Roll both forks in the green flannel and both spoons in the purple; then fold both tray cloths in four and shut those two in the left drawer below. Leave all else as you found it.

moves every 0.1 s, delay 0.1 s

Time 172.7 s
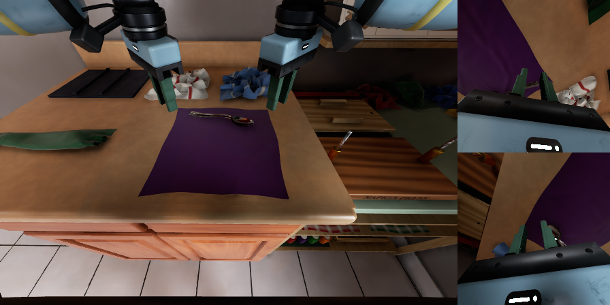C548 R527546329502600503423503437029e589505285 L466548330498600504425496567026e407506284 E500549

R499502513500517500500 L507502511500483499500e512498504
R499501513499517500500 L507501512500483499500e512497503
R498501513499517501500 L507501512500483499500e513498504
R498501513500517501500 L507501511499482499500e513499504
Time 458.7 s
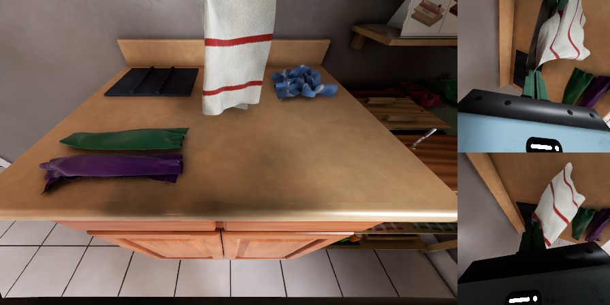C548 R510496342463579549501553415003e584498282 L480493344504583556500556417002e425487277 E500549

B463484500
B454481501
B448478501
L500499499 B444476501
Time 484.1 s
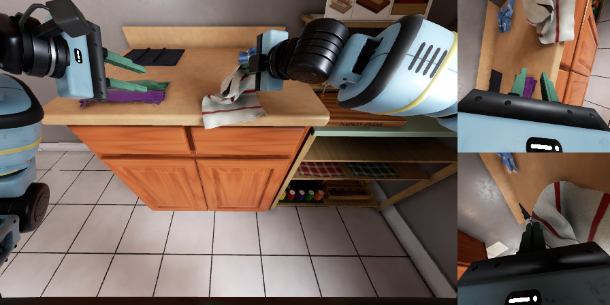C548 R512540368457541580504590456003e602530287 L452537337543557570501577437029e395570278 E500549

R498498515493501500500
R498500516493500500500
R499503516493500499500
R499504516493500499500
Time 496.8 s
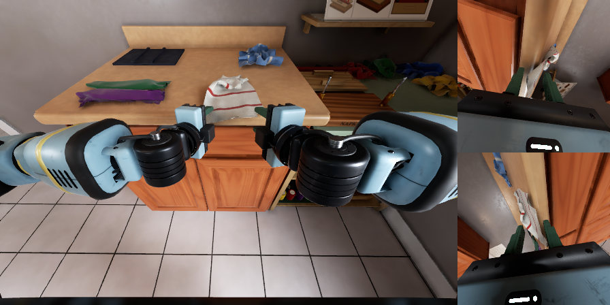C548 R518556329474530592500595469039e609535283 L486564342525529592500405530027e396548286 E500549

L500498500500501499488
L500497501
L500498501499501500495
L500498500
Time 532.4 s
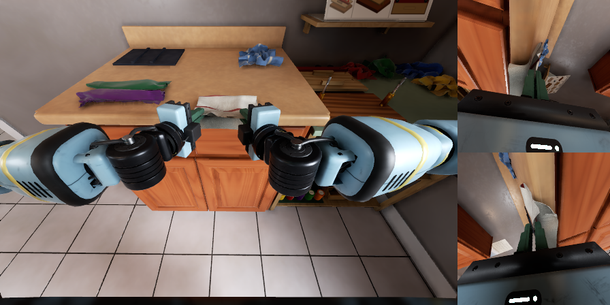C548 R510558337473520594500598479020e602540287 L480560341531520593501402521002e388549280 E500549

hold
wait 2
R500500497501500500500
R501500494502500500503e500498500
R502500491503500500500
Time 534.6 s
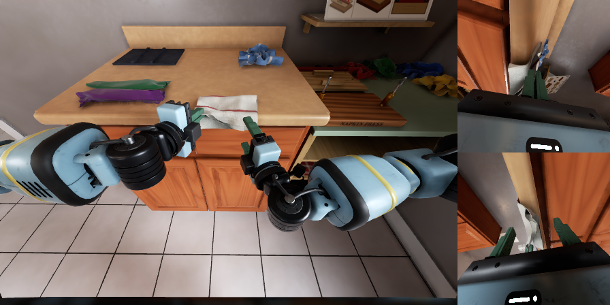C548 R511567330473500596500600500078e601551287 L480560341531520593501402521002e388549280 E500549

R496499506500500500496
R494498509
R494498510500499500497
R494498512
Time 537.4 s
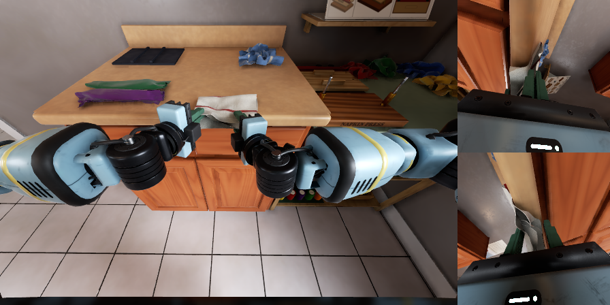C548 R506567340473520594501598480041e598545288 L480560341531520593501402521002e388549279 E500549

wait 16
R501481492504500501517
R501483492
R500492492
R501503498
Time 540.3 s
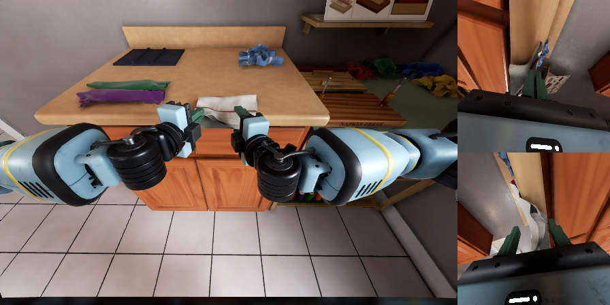C548 R506564339473516595500599483058e598545289 L480560341531520593501402521002e388549280 E500549

hold
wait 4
R500500501
R500500502500500499500
R500500502
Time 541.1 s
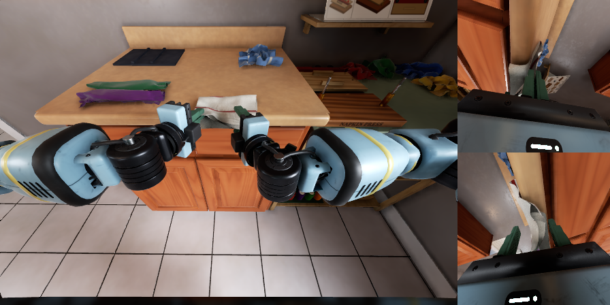C548 R506564339473516595500599483058e598544289 L480560341531520593501402521002e388549280 E500549

R500500502
R500501502501500500500
R500501502
R500500501
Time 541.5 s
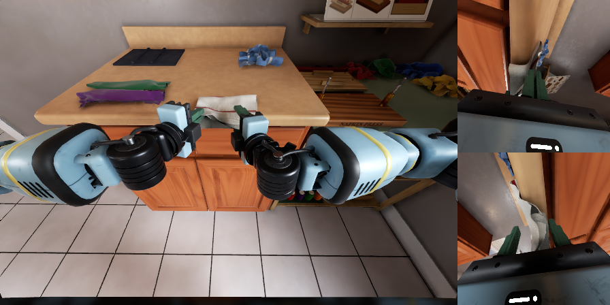C548 R506564340473516595501599484058e598545289 L480560341531520593501402521002e388549280 E500549

Re498495501
hold
hold
hold
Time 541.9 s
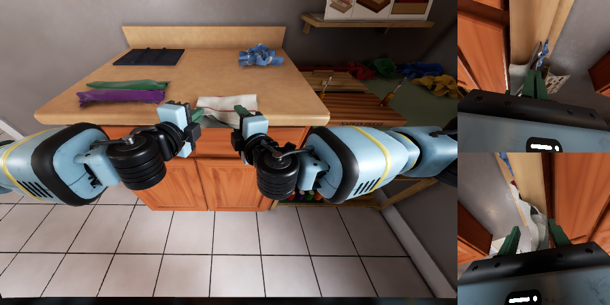C548 R506564340473516595501599484058e597543289 L480560341531520593501402521002e388549280 E500549

hold
R500500500500500500497
hold
R500499499500500500494
hold
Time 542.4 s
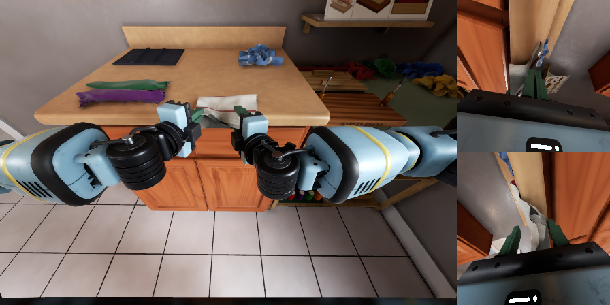C548 R506564340473516595501599484049e597543289 L480560341531520593501402521002e388549280 E500549

R500498499500500500492
R500498499
R500498499500500501493
R500498499
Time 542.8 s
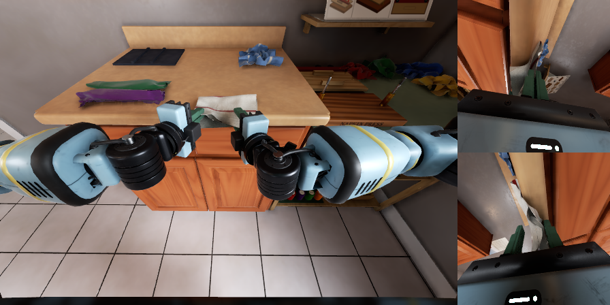C548 R506563339473516595501599484035e598543289 L480560341531520593501402521002e388549280 E500549

R500498498500500500493
hold
R500499499501500500493
R500499499
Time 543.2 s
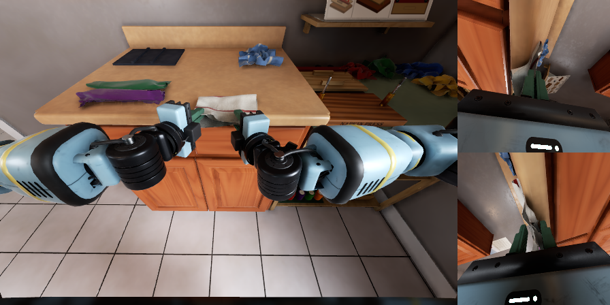C548 R506562339473515595500599484021e598543289 L480560341531520593501402521002e388549280 E500549

R500499498500500500497
hold
hold
hold
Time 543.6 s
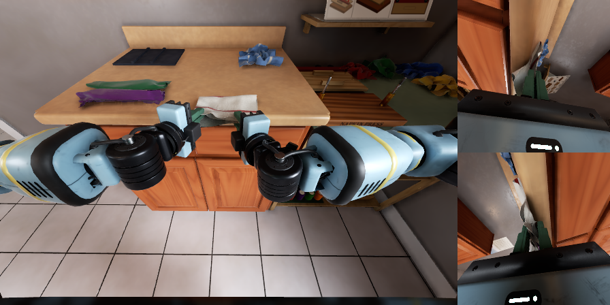C548 R506562338473515595500599484017e598543289 L480560341531520593501402521002e388549280 E500549

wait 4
R500499500
R499498501
R499498501
R500498501
R500497502
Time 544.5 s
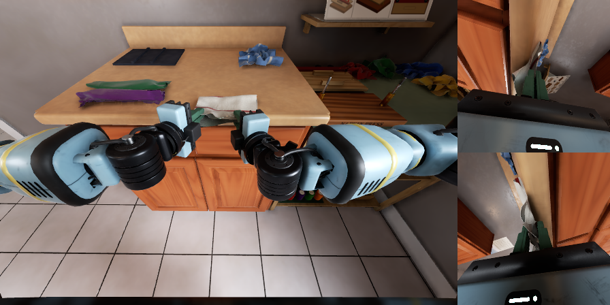C548 R506561339473515595500599484017e597542289 L480560341531520593501402521002e388549280 E500549

R499497502
R499497502499500500500
R499498502
R500498503499500500500
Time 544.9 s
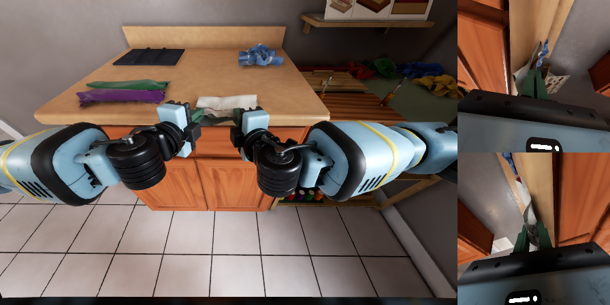C548 R506560340473516595500599484017e597541289 L480560341531520593501402521002e388549280 E500549

R500498503
R500498502
R499499501
R499499501
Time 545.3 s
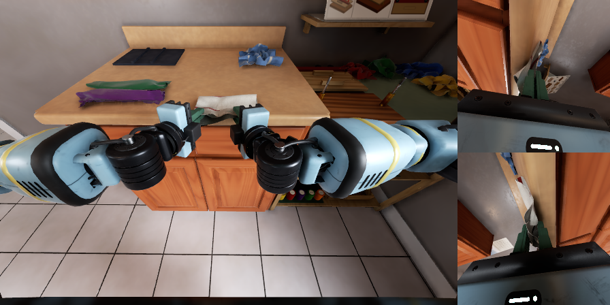C548 R505559340473516595500599483017e597541290 L480560341531520593501402521002e388549280 E500549

R500499500499500500500
R500500500
R500500500
hold
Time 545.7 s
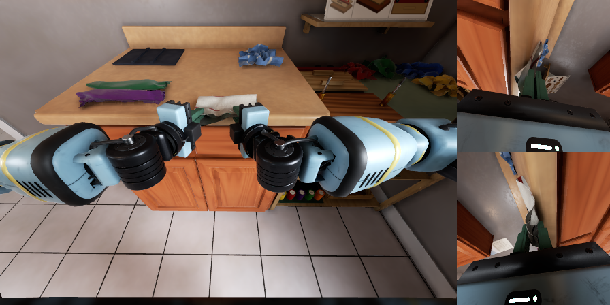C548 R505559341473517595500598482017e597541290 L480560341531520593501402521002e388549280 E500549

R500500500500500500492
R500501500
R500503500500500500493
R500503499500500500493
R500502499
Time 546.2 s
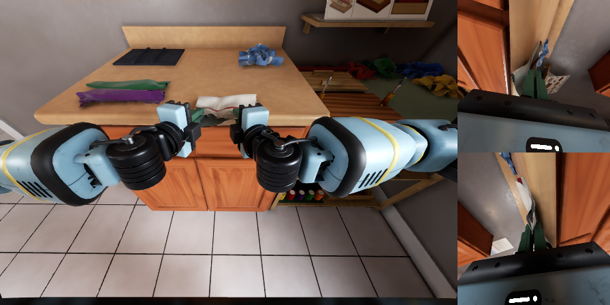C548 R505560341473517595500598482004e597541290 L480560341531520593501402521002e388549280 E500549

R500501500
hold
hold
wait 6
L500500500500500500518
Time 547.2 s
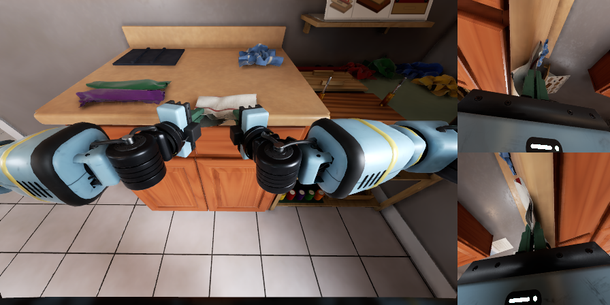C548 R505560340473517595500598482004e597542289 L480560341531520593501402521002e388549280 E500549

hold
hold
hold
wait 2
L499500497501500500487
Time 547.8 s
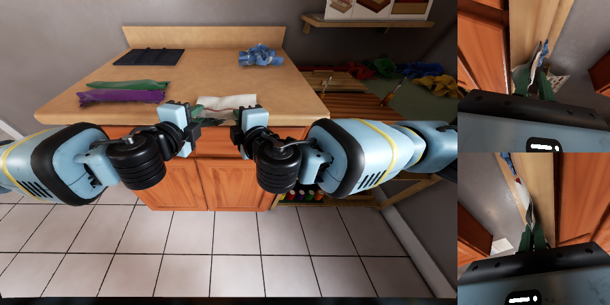C548 R505560340473517595500598482004e597541289 L480560341531520593501402521020e388549280 E500549

L498500494502500500493
L497500491502500500500e496499497
L495500489503500500510
L492501488504500500500
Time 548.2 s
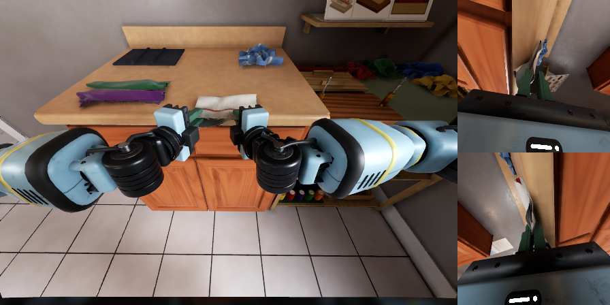C548 R505560341473517595500598482004e597542290 L479560337531517593501402517023e386550279 E500549

L490504488504500500500
L484506490502498500500
L478509491501495501495
L473513493500494501500
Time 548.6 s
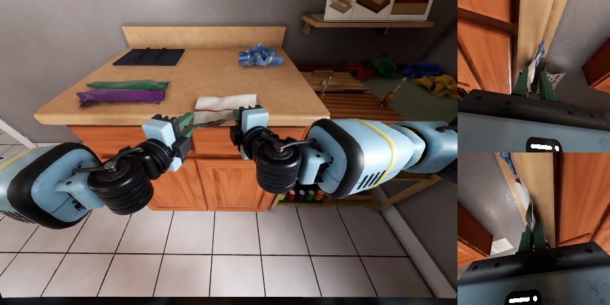C548 R505560341473517595500598482004e597542290 L472562332528514595501401514021e381552274 E500549

L471516495500495500492e483504481
L468519499499495500500
L466521501499495500496
L466523502499496500500
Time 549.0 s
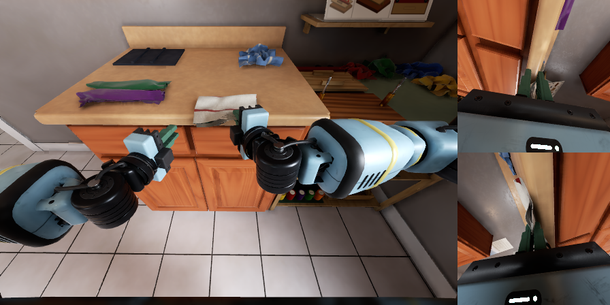C548 R505560340473517595500598482004e597542289 L458570331521515597501401515008e372554264 E500549

L466523503499496501492
L466523505498495501500
L466522506498495501500e488498480
L467520508499495500500e490496483
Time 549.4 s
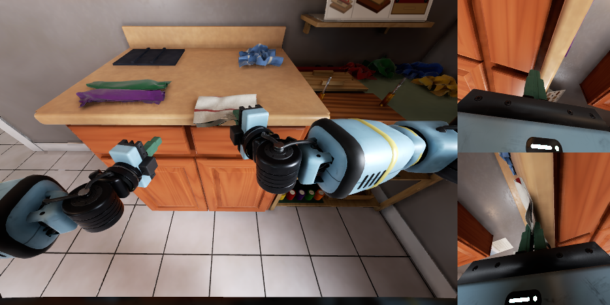C548 R505560340473517595500598482004e597542289 L444580333514517598501402517000e366555254 E500549

L469518510499495500500
L471517512498495501500
L473515513498495501500
L475512513499494501500
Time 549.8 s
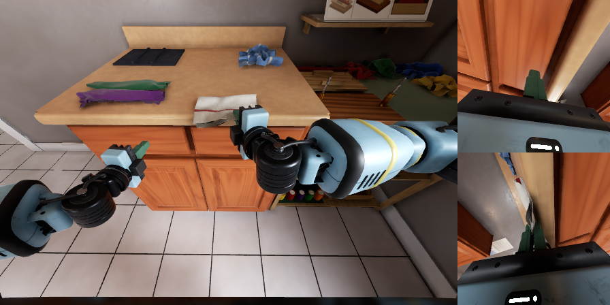C548 R505560341473517595500598482004e597542290 L431588337507519598501402519000e363555249 E500549

L477511512499495501500
L482509510499496501500
L486507508
L493503504499499500500
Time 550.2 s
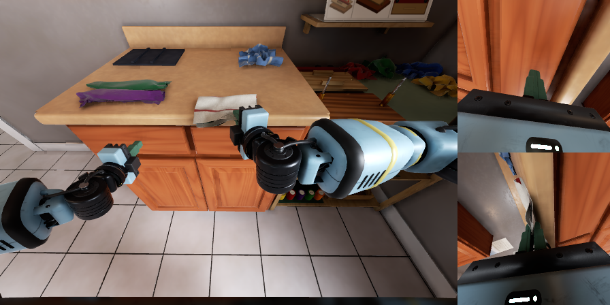C548 R505560341473517595500598482004e597542290 L422592342501520598501402520000e363555248 E500549

L498501501
hold
hold
L500500502
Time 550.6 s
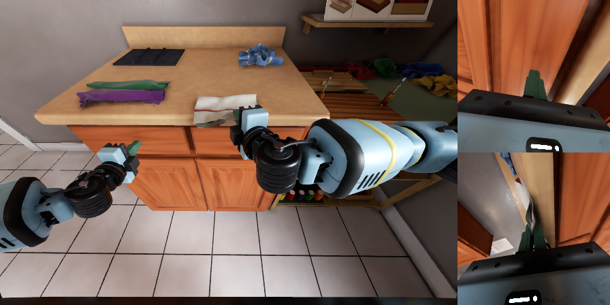C548 R505560341473517595500598482004e597542290 L422592342500521598501402521000e362555247 E500549

L500499504
L501499505
L501500506
L500500506
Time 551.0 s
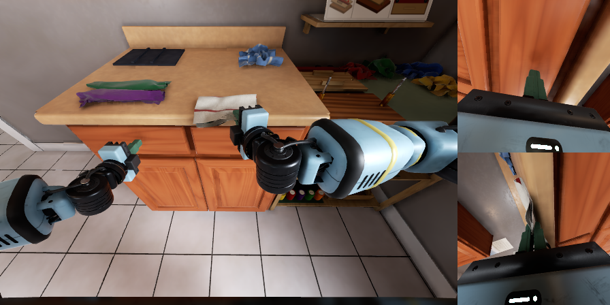C548 R505560341473517595500598482004e597542290 L422592344500521598501402521000e363555249 E500549

L500500506
L500500506
L500500506
L500500505
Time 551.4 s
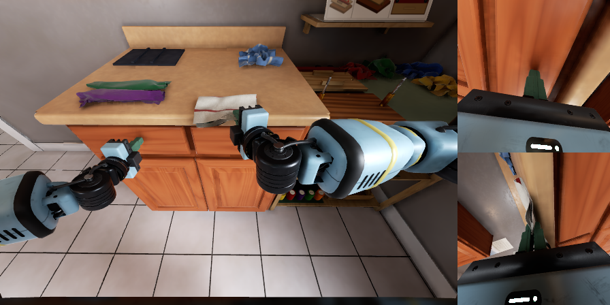C548 R505560340473517595500598482004e597542290 L422592347500521598501402521000e364556250 E500549

L500500505
L500500506e502497505
L500500500
hold
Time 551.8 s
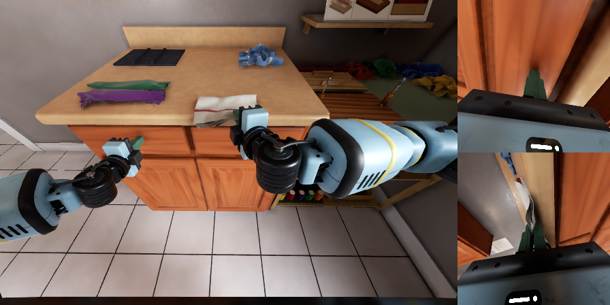C548 R505560341473517595500598482004e597542290 L422592348500521598501402521000e364555251 E500549

hold
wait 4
L500500502
L500500504
L500500505
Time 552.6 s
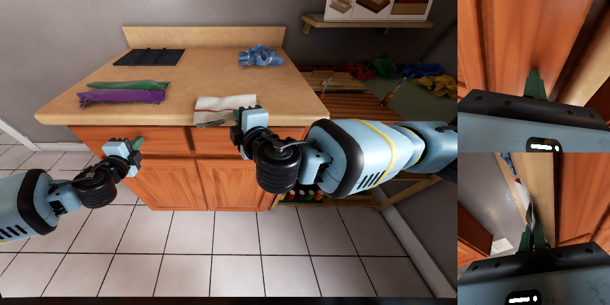C548 R505560341473517595500598482004e597542290 L422592347500521598501402521000e364555251 E500549

L499500506
L499500508
L499500509
L499500511
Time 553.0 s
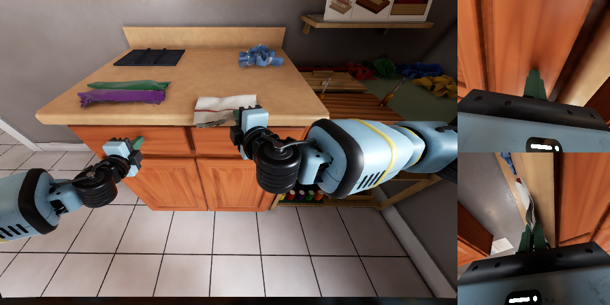C548 R505560341473517595500598482004e597542290 L422592348500521598501402521000e364555252 E500549

L499500512
L499500513
L500502502
L500501502
hold
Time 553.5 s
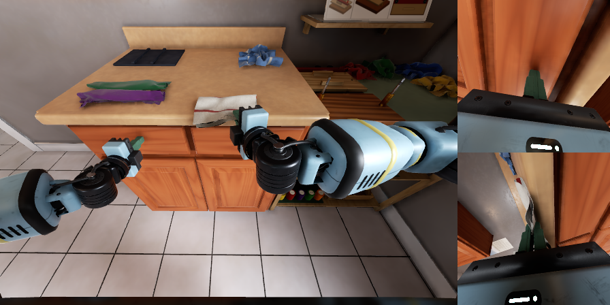C548 R505560340473517595500598482004e597542289 L422592347500521598501402521000e364555251 E500549

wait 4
L500499504
L500499505
L499499506
L499499508
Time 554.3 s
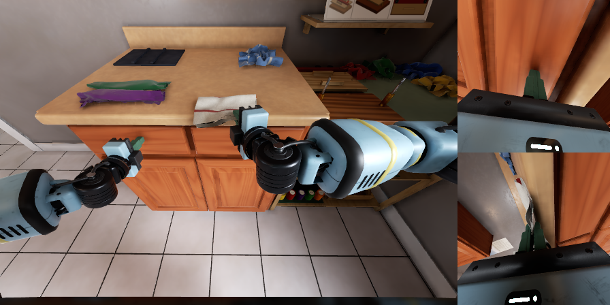C548 R505560341473517595500598482004e597542290 L422592348500521598501402521000e364555251 E500549

L499499509
hold
L499499510
L499499511
hold
L499499512
L499499513
L499499514
hold
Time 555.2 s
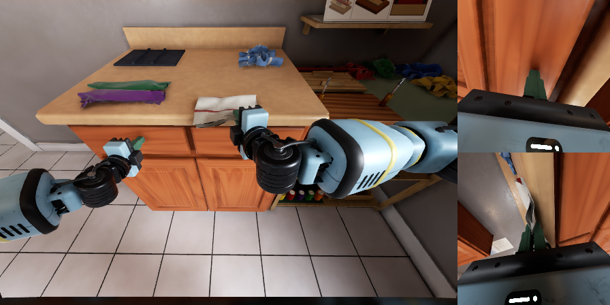C548 R505560341473517595500598482004e597542290 L422593348500522598501402522000e364556252 E500549

hold
L499499515
L499499516
L499499517
L499499518
L499499519501500500500
L499499518
L499499514
L499499508
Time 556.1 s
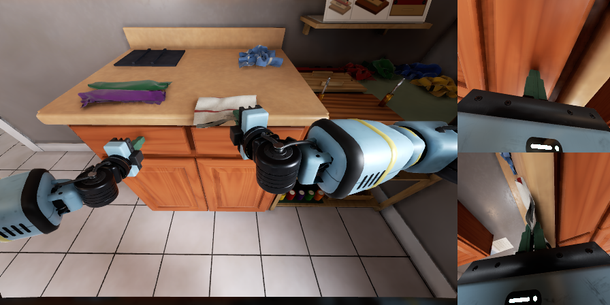C548 R505560341473517595500598483004e597542290 L422593348500521598501402521000e364556252 E500549

L500499502
L500499495
L500499489
L500500486
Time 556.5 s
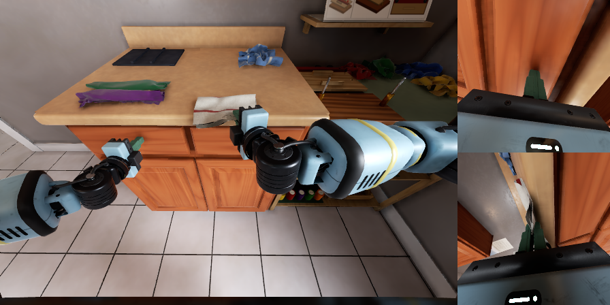C548 R505560340473517595500598482004e597542289 L422592346500521598501402521000e363556249 E500549

L500500491
hold
hold
hold
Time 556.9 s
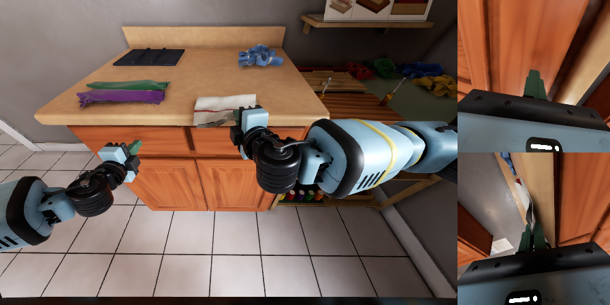C548 R505560341473517595500598482004e597542290 L422592343500521598501402521000e363555248 E500549

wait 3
L500501499
hold
L500500500
hold
L500500500
L498505500501500500500
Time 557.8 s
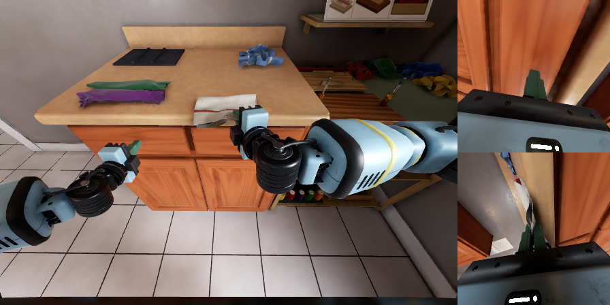C548 R505560341473517595500598482004e597542290 L422592343500521598501402521000e363556248 E500549

L497511499503500500500
L495517499506500499500e502508500
L494520499509499499500
L493523500510499499500
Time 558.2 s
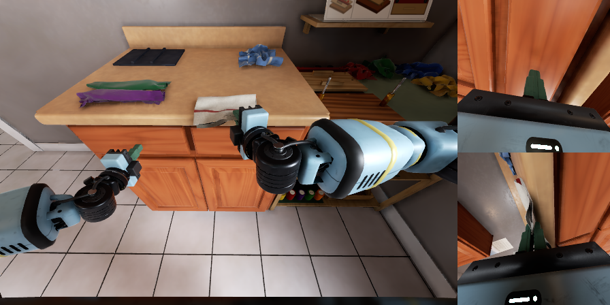C548 R505560341473517595500598482004e597542290 L420599342500512599500401512000e364559248 E500549

L493525500510500499500
L493525501510500500500
L493525503511500500500
L494524504511500499500e512519509
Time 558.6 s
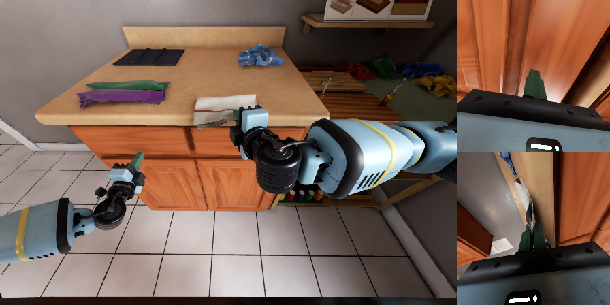C548 R505560341473517595500598482004e597542290 L417610343500497600500400497000e367568249 E500549

L495522504509500499500
L496517503507500500500
L497513502504500500500
L498507501502499500500
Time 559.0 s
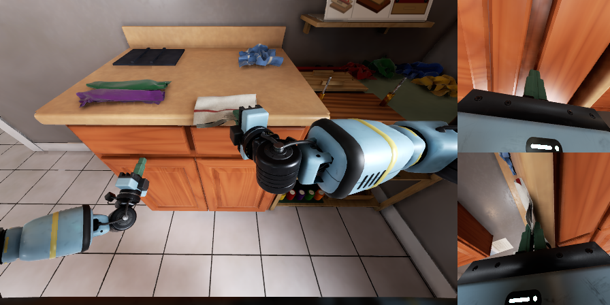C548 R505560340473517595500598482004e597542290 L415618344501487599499401487000e372574252 E500549

L499503501
hold
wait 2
L500499501
L500499503
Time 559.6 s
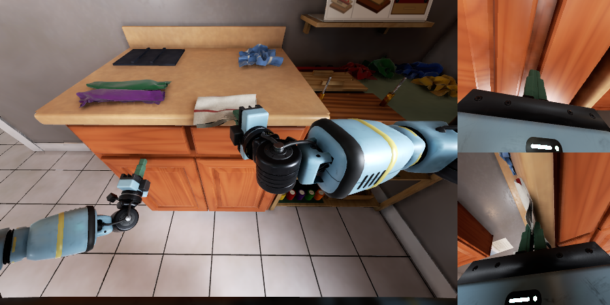C548 R505560341473517595500598482004e597542290 L414618344500486599500401486000e372575252 E500549

L500499505
L500500506501501500500
L500500506
L500500505
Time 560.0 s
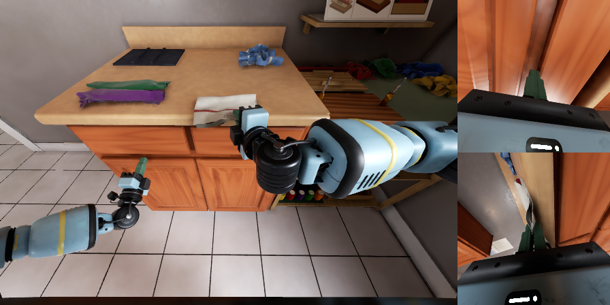C548 R505560341473517595500598482004e597542290 L414618346500485599500401485000e373575253 E500549

L500499505
L500499506501500501500
L500499506
L501499506501500500500
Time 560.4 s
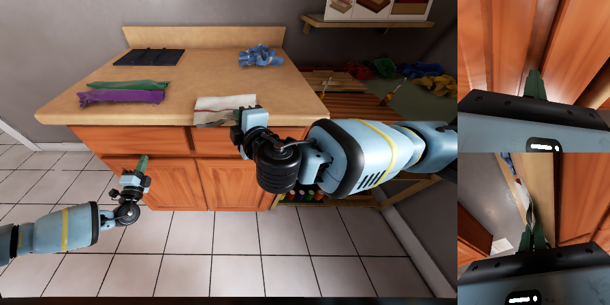C548 R505560341473517595500598482004e597542290 L414618349501484599500401484000e374576254 E500549

L500499505
L500499505501500500500
L500499504
L501499504
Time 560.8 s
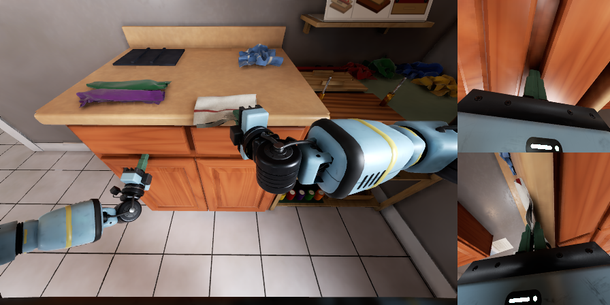C548 R505560341473517595500598482004e597542290 L414617351501483599500401483000e375576255 E500549

hold
hold
hold
L500497501
L500494500
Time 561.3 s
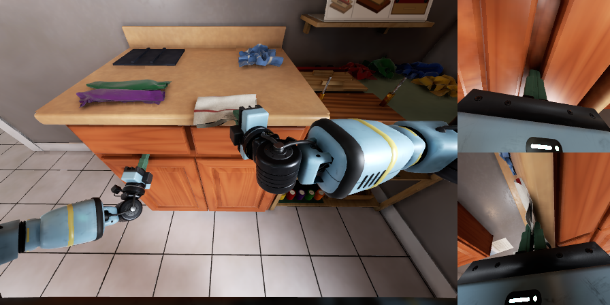C548 R505560340473517595500598482004e597542290 L415617351501483599500401483000e375576256 E500549

L500491500
L500489501
L500487501
L500486501
